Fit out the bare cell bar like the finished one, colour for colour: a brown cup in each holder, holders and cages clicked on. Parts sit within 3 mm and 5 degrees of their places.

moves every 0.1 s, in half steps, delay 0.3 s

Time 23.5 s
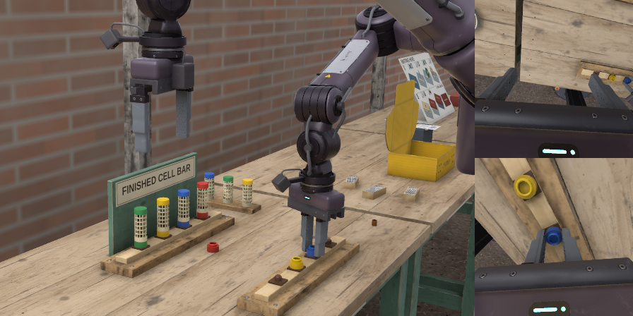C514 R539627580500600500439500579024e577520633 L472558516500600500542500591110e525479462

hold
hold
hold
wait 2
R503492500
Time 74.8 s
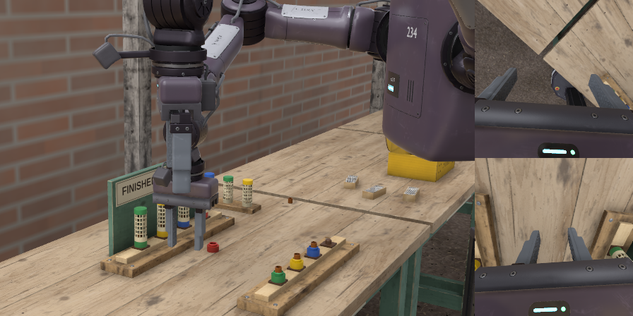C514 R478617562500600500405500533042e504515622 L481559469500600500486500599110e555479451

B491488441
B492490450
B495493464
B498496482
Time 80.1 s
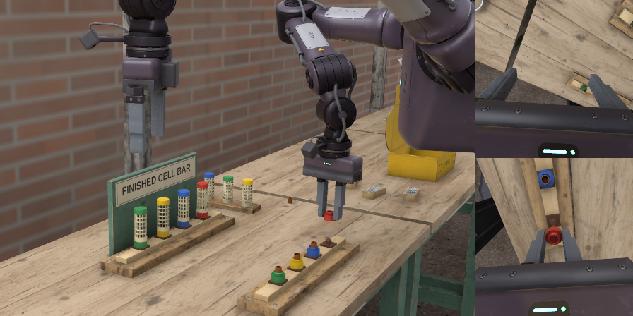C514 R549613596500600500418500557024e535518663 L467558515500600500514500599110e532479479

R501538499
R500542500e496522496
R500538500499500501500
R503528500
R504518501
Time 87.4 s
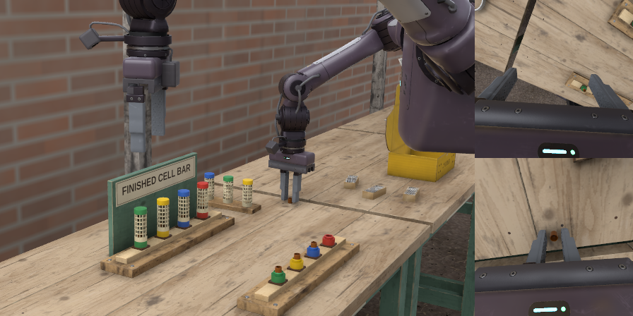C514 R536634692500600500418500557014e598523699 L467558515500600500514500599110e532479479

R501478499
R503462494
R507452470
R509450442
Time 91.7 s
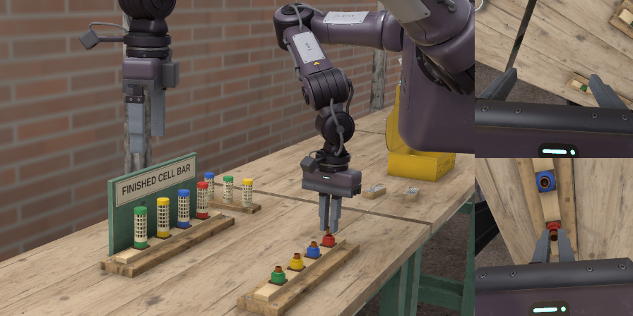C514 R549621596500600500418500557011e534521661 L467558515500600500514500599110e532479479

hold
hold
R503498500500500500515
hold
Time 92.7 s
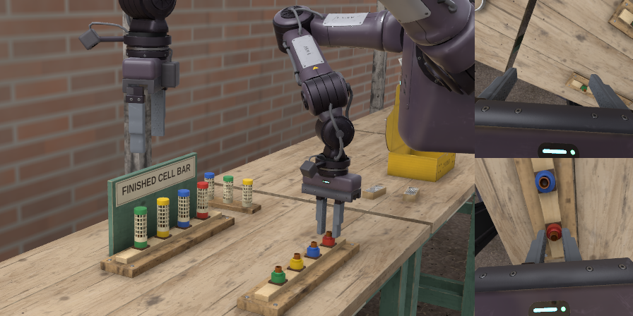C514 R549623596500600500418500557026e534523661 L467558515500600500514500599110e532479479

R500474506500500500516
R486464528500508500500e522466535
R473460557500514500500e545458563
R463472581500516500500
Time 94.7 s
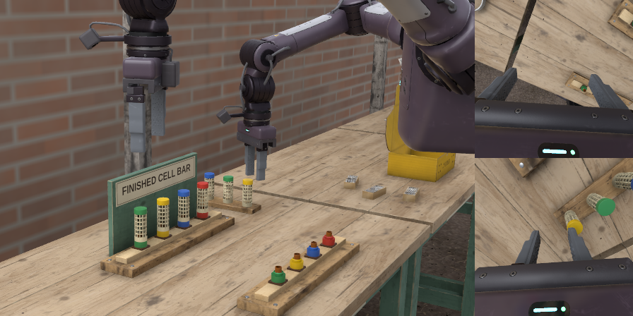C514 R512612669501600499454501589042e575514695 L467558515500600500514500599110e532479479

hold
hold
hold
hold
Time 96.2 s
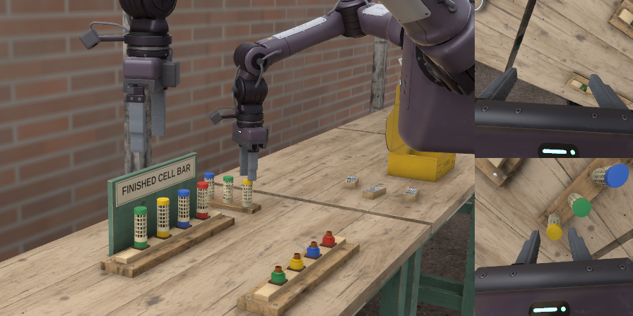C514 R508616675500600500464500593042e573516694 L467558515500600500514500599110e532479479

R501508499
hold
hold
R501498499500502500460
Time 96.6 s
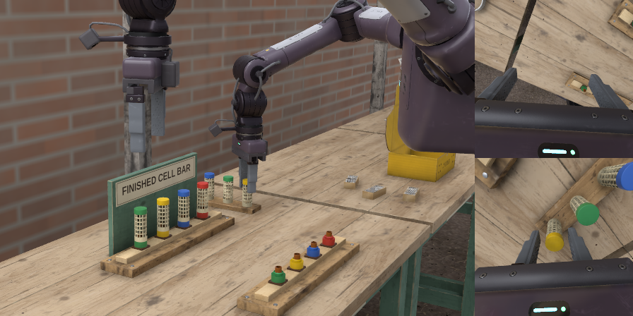C514 R508623675500600500464500593042e571518694 L467558515500600500514500599110e532479479

R501498499500502500460e489494495
R503498500500500500460
hold
hold
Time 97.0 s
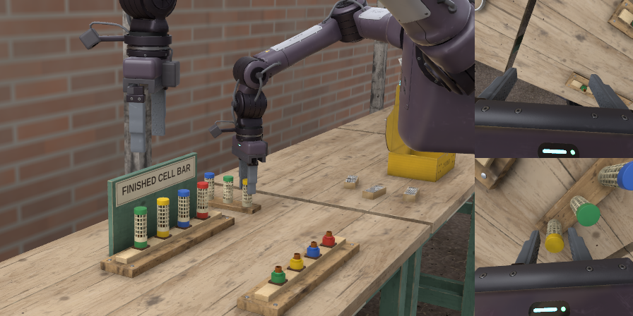C514 R508623675500600500465500594042e571518694 L467558515500600500514500599110e532479479

R501498499500500500469
hold
hold
R501496499
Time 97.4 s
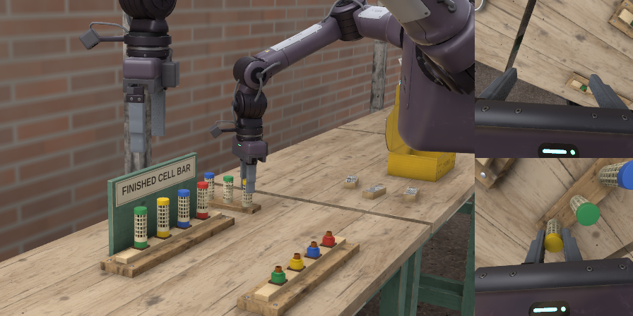C514 R508623675500600500464500593024e571517693 L467558515500600500514500599110e532479479

R503480497
R504460493500498500500
R508450469500494500500
R515452439500488500500
R519464412500486500500
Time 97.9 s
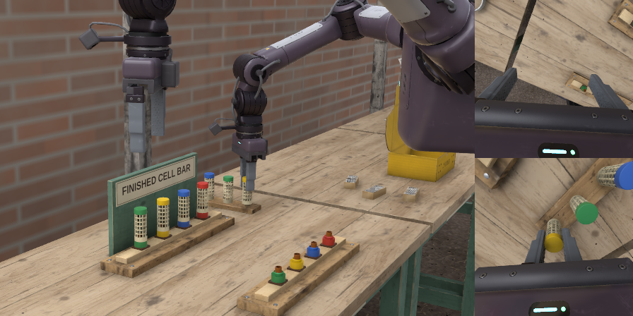C514 R508621675500600500464500593024e571517694 L467558515500600500514500599110e532479479

R521478398500486500500e466486484
R522484391501486499500
R522486391500486500500
R524488392500486500500
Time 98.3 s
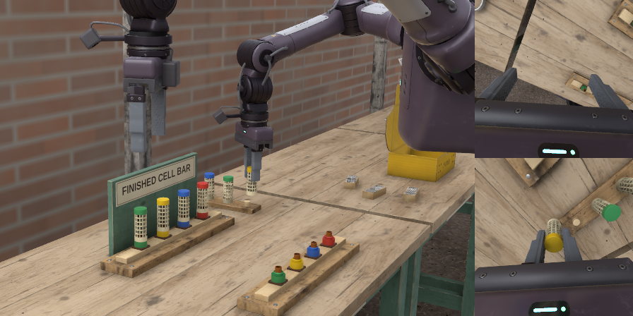C514 R511612660500600500456500590024e572514694 L467558515500600500514500599110e532479479

R524488392499486499500e439488460
R524488392499486499500
R522486394500486500500
R524486392499486501500
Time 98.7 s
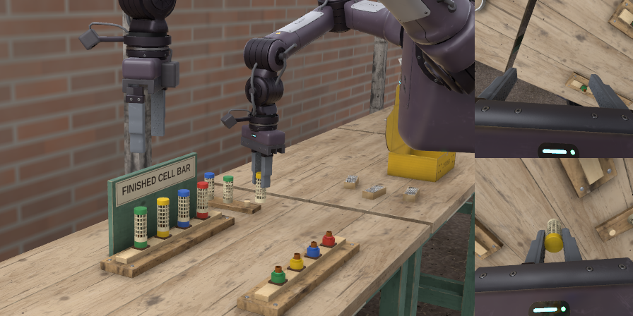C514 R516609636500600501447500585024e562512689 L467558515500600500514500599110e532479479

R524486392499486501500
R522488391499486499500e434480419
R521488392499486499500e438466406
R522486394500486500500e446478406
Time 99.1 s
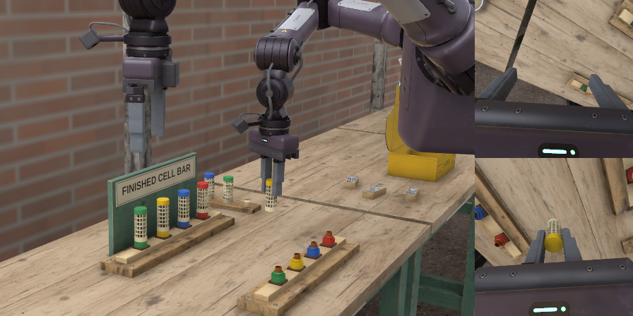C514 R520606612500600500438499578024e548510677 L467558515500600500514500599110e532479479

R522486394499486501500e455496406
R521488401499486501500e465498410
R521488409500486500500
R519490423499486499500
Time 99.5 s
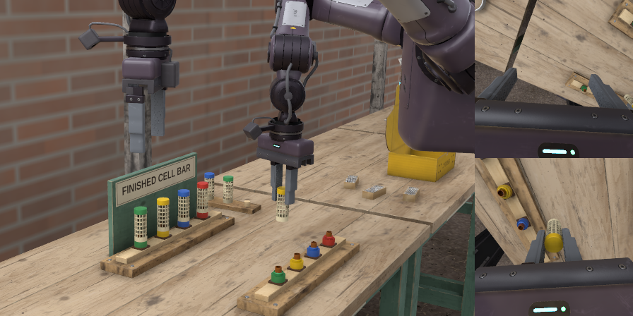C514 R525604588500600501430500571024e534505657 L467558515500600500514500599110e532479479

R516492438499486499500e491490435
R511494457499486501500e498478451
R508496474499486501500e501480467
R504498490e501490487
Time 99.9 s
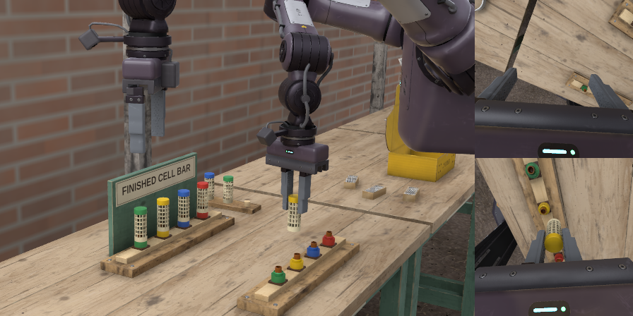C514 R529602569501600500422500563024e528505638 L467558514500600500514500599110e532479479

R501498499
hold
hold
hold
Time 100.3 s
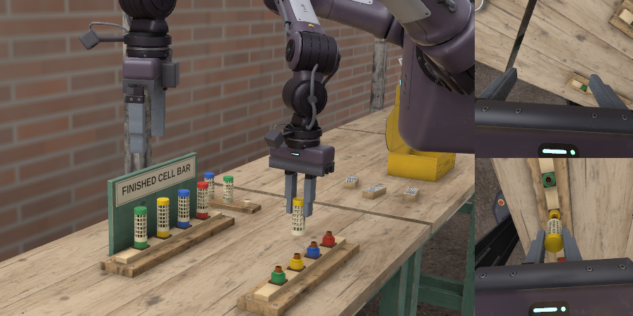C514 R530601563500600500418500557024e527501630 L467558515500600500514500599110e532479479

hold
R503500503
R503500506
hold
R503498503
hold
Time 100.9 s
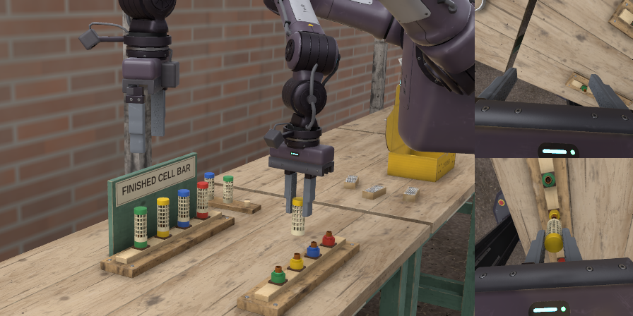C514 R530601563500600500418500557024e527501631 L467558515500600500514500599110e532479479

hold
R501510501
R501524501
R501534501
R501536501
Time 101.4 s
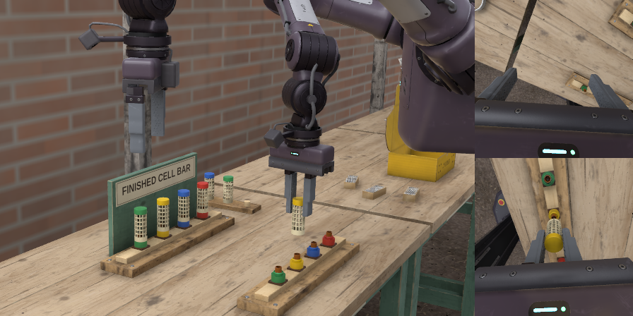C514 R530601564500600500418500557024e527501631 L467558515500600500514500599110e532479479

R503532500
R503524500
R501518501
R503514503
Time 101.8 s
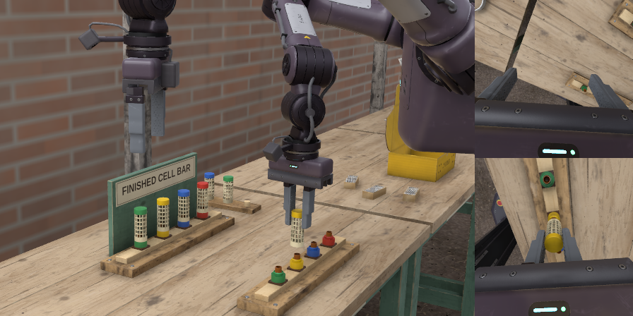C514 R530608564500600500418500557024e526505630 L467558515500600500514500599110e532479479

R504512501
R501514501
R501516501
R501520501
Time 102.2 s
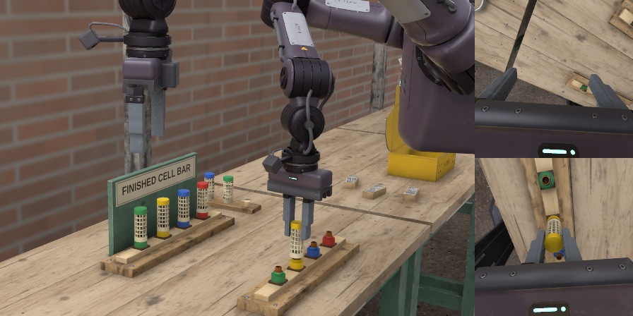C514 R530613564500600500418500557024e526508629 L467558515500600500514500599110e532479479

R501522501
R501528501e498512493
R501530501
hold
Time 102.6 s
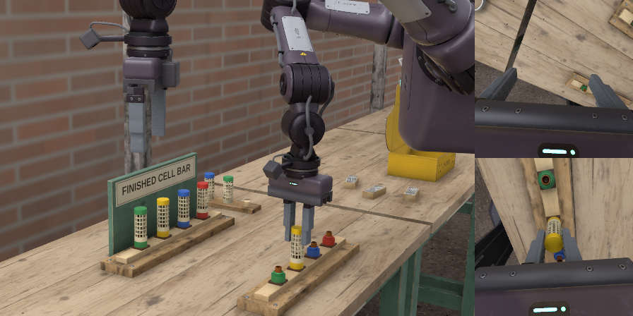C514 R530615564500600500418500557024e525510628 L467558515500600500514500599110e532479479

hold
hold
R503516503
R503506503
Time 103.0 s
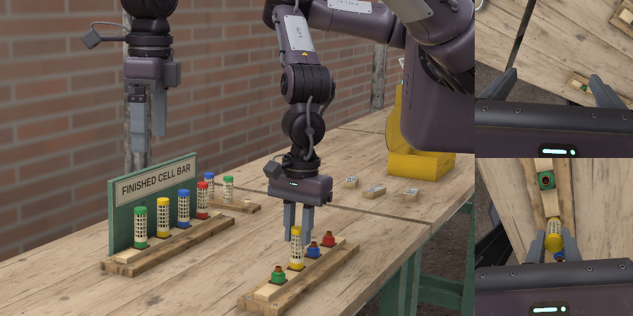C514 R530615564500600500418500557024e525509627 L467558515500600500514500599110e532479479

R503498503
R503494503
R503492503
hold
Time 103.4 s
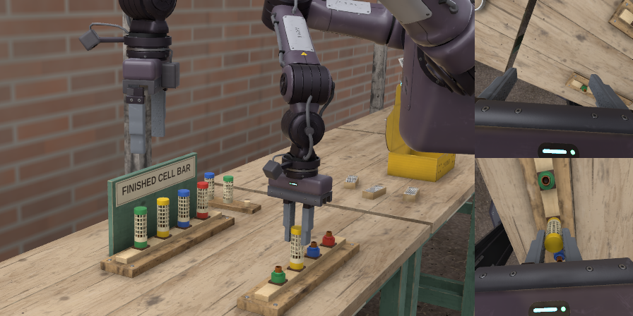C514 R530615564500600500418500557024e525509628 L467558515500600500514500599110e532479479

hold
hold
R501492501500500500518
hold
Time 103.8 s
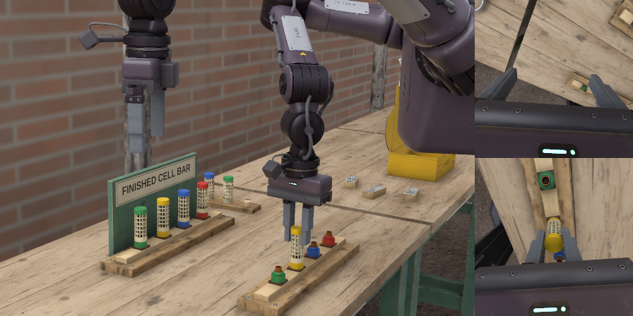C514 R530615564500600500418500557024e525509628 L467558514500600500514500599110e532479479

hold
hold
hold
hold
R503500503
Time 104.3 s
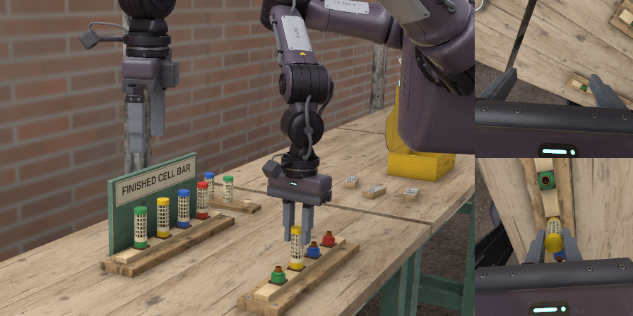C514 R529615564500600499418501557031e525509629 L467558515500600500514500599110e532479479

R503490503
R503476503
R504464501
R503458506
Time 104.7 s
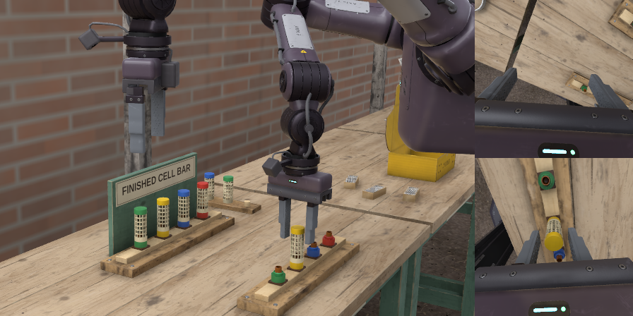C514 R530614564500600500418500557042e526509629 L467558515500600500514500599110e532479479

R492458531501504501500
R481464560500510500500e515472559
R473482582500512500500e520480578
R467498597500512500500e524492585
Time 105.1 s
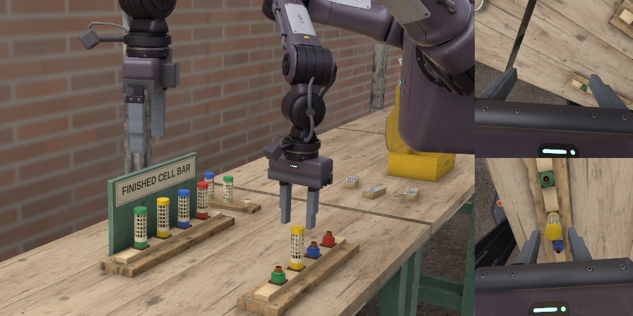C514 R529606565500600500418500557042e526505631 L467558515500600500514500599110e532479479

R466506601500512500500e528500583
R466508601500512500500e534500580
R465508600500512500500
R466508598500512500500
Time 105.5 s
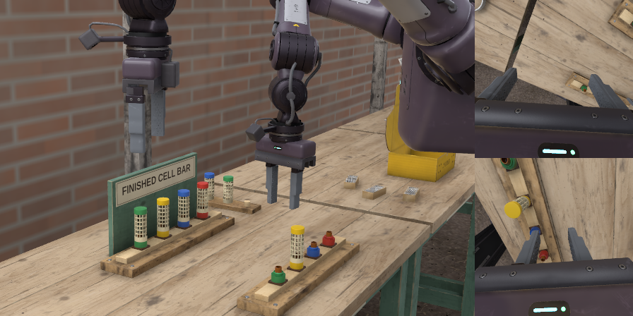C514 R522603584500600500424500565042e531500647 L467558515500600500514500599110e532479479

R468508599501512501500
R466508601501512501500e539502552
R465508600500512500500
R465506600500512500500
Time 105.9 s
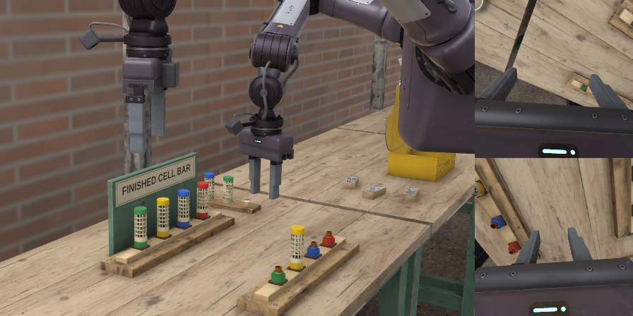C514 R514605605500600499430501571042e539501665 L467558515500600500514500599110e532479479

R466506598501512501500
R466508598501512501500e530524535
R466508598501512499500
R466508598501512499500
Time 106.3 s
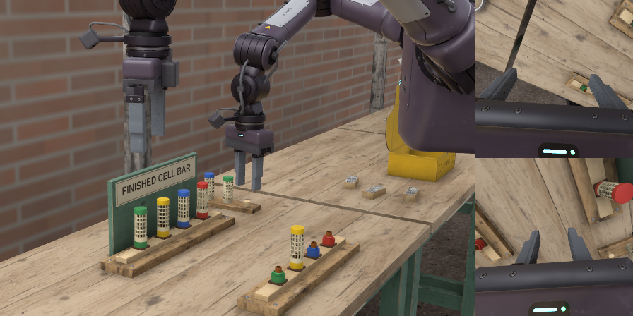C514 R506607628500600499437500578042e549502677 L467558515500600500514500599110e532479479

R466506598501512501500
R466508598501512501500e510524513
R467508597500512500500
R467508597500512500500
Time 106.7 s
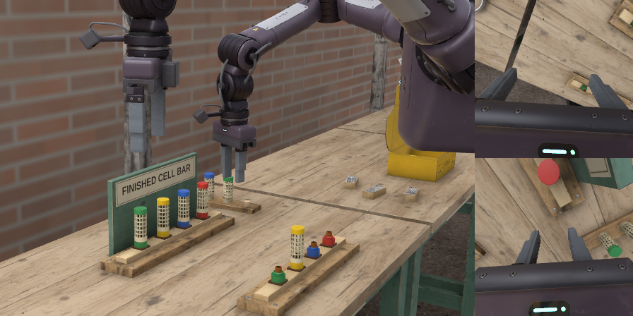C514 R498609650500600500444500583042e555506683 L467558515500600500514500599110e532479478

R467506591501512501500
R469504584501512501500e481522490
R476504571501512501500
R482504555501512501500
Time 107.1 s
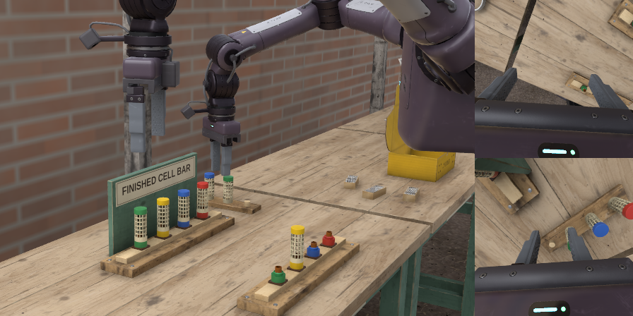C514 R490611672501600500452501588042e557510685 L467558515500600500514500599110e532479478

R488500538501512501500
R493498524500510500500
R497498511500506500500
hold
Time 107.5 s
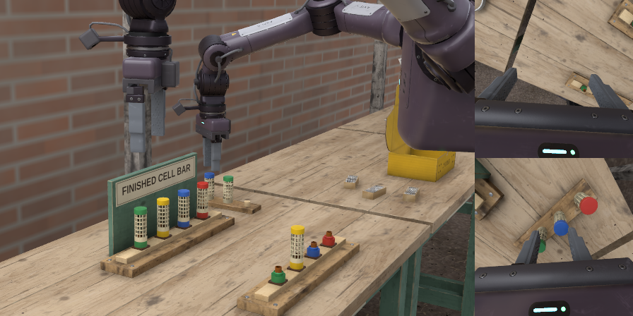C514 R485612686500600500460500591042e555514684 L467558515500600500514500599110e532479478

hold
R503498497
hold
hold
R503498497
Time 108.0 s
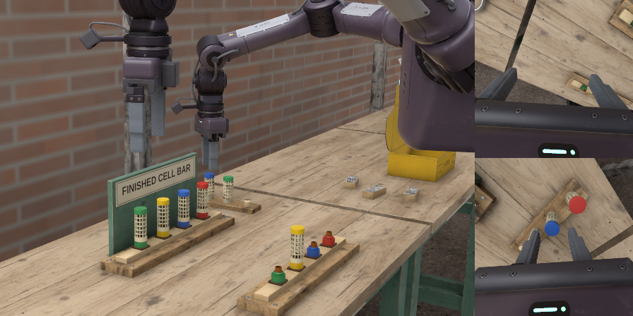C514 R484612689500600500464500593042e554514683 L467558515500600500514500599110e532479478

R503498494
hold
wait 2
R503516497
R503534497
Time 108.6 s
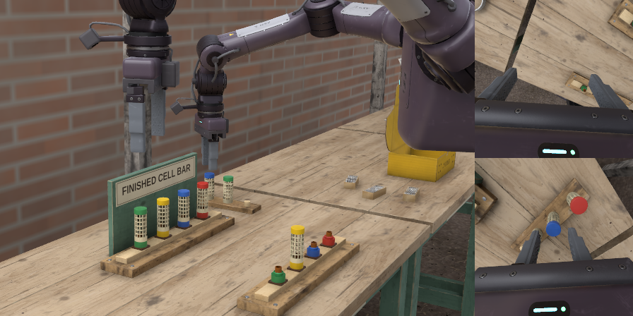C514 R484612689500600500464500593042e554514683 L467558515500600500514500599110e532479478

R503540497
R501536499
R501528499
R503518497
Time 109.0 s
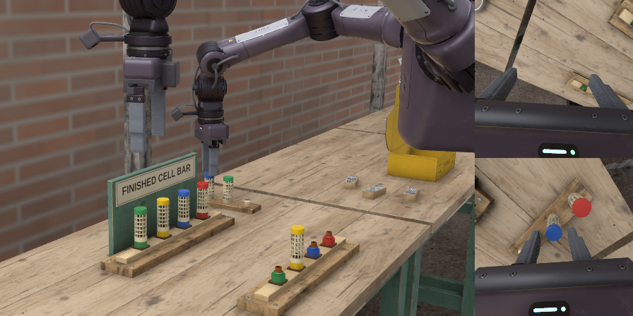C514 R484617689500600500464500593042e553516683 L467558515500600500514500599110e532479478

R504508499
hold
hold
R503498497500500500460
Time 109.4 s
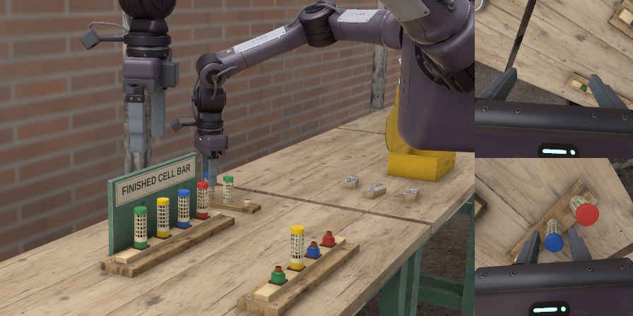C514 R484623688500600500464500593042e551520682 L467558515500600500514500599110e532479478

R503498497500500500460
R501498499500500500460
hold
R504498499501500501465
R504498499
R503494500
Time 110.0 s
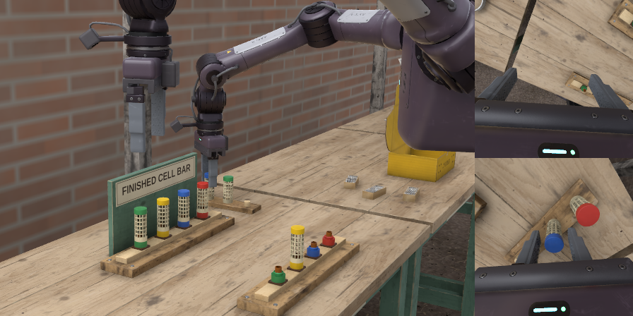C514 R484623688500600500464500593035e551520682 L467558515500600500514500599110e532479478

R501478499
R504462493
R511452469500494500500
R515452439500490500500e509472506
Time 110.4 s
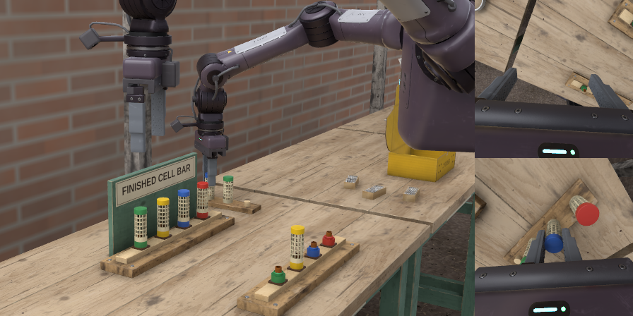C514 R484623689500600500464500593024e552520682 L467558515500600500514500599110e532479478

R523464416500488500500e503478500
R528478399499486499500e501484499
R532486395499488499500
R534488396500488500500
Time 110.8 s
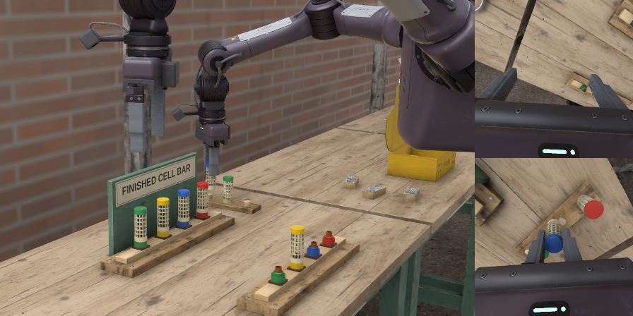C514 R485614682499600500461500592024e555515684 L467558515500600500514500599110e532478478

R537488399500486500500
R540488399499486499500
R542488399499488499500e477490481
R545488402500488500500
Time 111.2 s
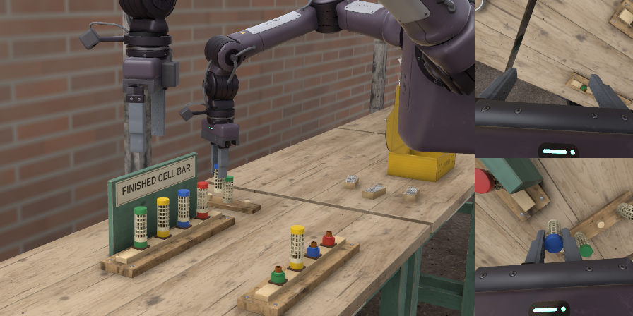C514 R492610659499600500452499588024e556512685 L467558515500600500514500599110e532479479

R548488405500488500500
R551488404500486500500
R552488406499486499500
R554490407499488499500e463492461
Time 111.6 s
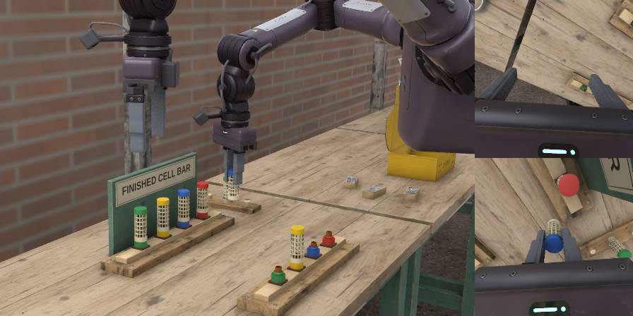C514 R501608637500600500443500582024e553511682 L467558515500600500514500599110e532479479

R558490409500488500500e461472454
R561488409500486500500e458476445
R564488414500486500500e461488448
R565488416499488499500e462492444
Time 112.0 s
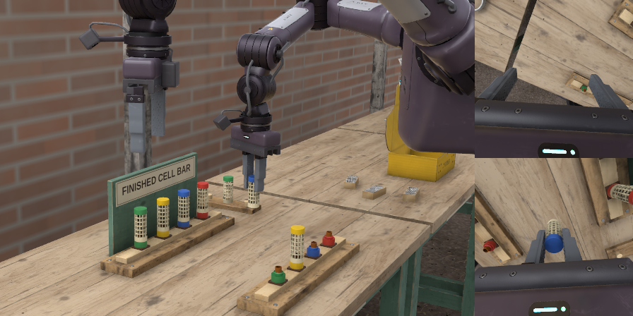C514 R512606616500600500435500576024e546510676 L467558515500600500514500599110e532479479

R564488420499488499500e464492437
R561490428500486500500e468478430
R553492440500486500500e475478437
R545494454500488500500e482488449
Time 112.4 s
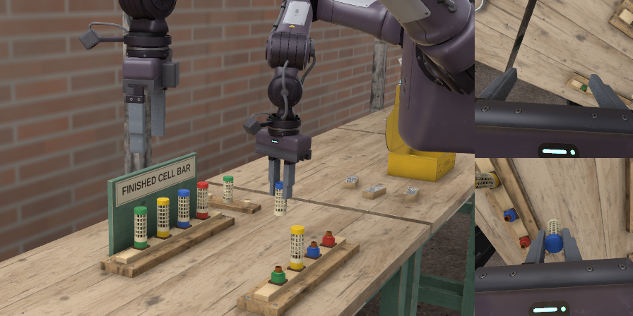C514 R524603599500600500429499570024e537505663 L467558515500600500514500599110e532479479

R533494468499488499500
R521496481499488499500
R511498494
hold
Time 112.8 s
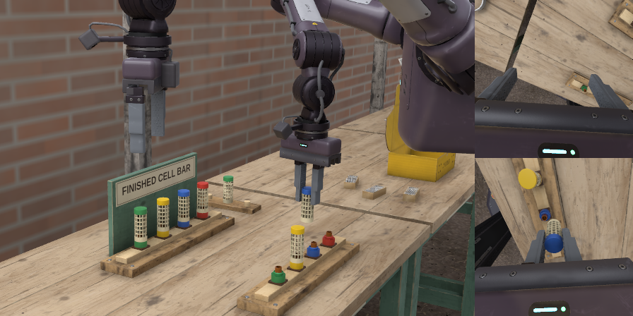C514 R537601582500600501421499562024e531502649 L467558514500600500514500599110e532479479

hold
R503500500
hold
R501510501
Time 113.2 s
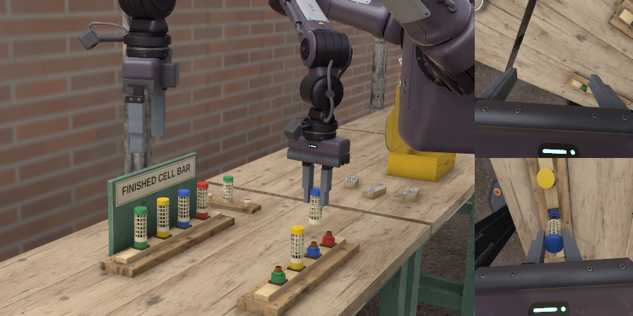C514 R539601580500600500418500557024e530501646 L467558515500600500514500599110e532479479

R500524500499498501500
R500532500
R500536500
R501532501
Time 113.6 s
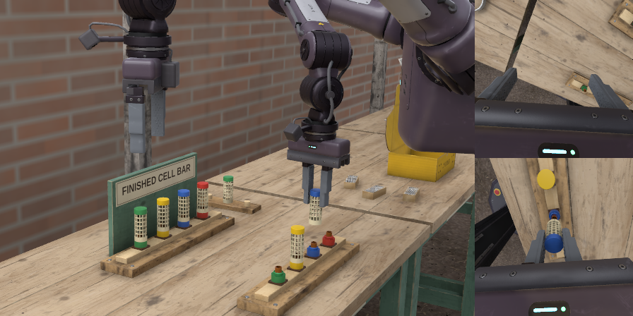C514 R539602580500600500418500557024e530502646 L467558515500600500514500599110e532479479

R503526503
R504518501
R503514500
R501514501
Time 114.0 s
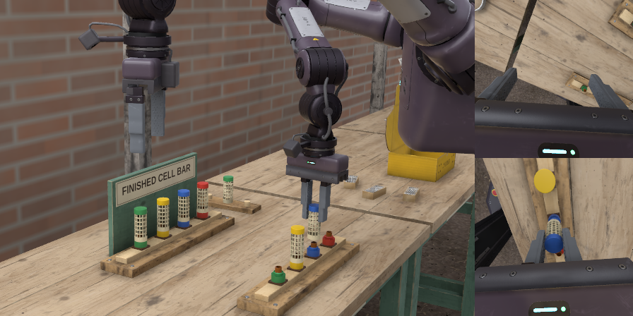C514 R539610579500600500418500557024e528507644 L467558515500600500514500599110e532479479

R503514503
R501514501e498504493
R503520500500500500500
R501524501
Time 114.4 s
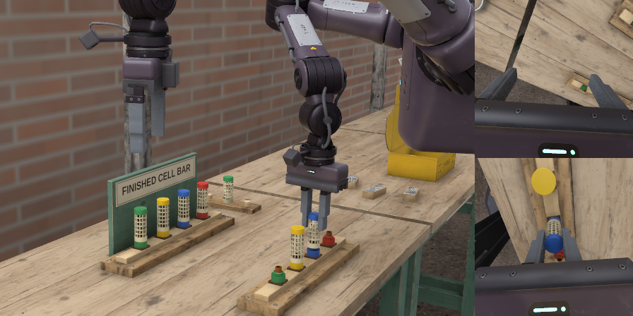C514 R539614579500600500418500557024e528510644 L467558515500600500514500599110e532479479

R501530501
R501532501
hold
hold
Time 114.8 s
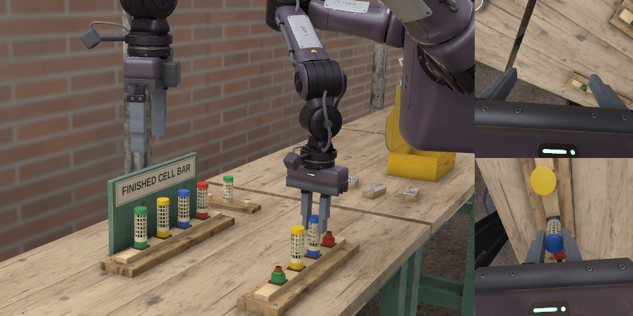C514 R539615580500600501418499557024e527510642 L467558515500600500514500599110e532479479

hold
R501518501
R503506500
R503498500
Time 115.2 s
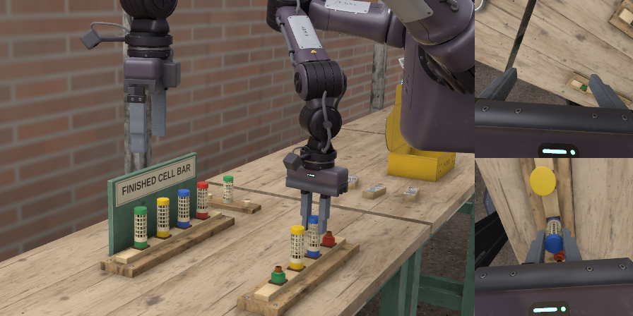C514 R539615580500600501418499557024e527510642 L467558515500600500514500599110e532479479

R503494500
hold
R503492500
hold
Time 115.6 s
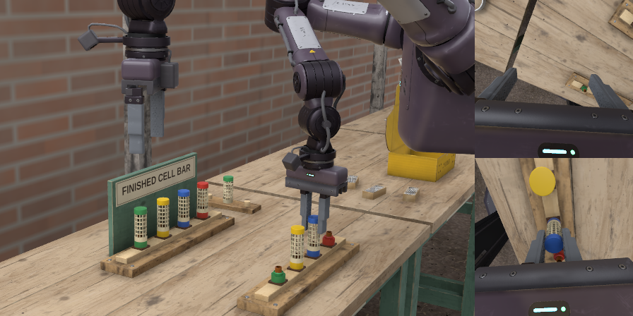C514 R539615580500600500418500557024e528510643 L466558515500600500514500599110e532479479

hold
R503494500500500500518
hold
hold
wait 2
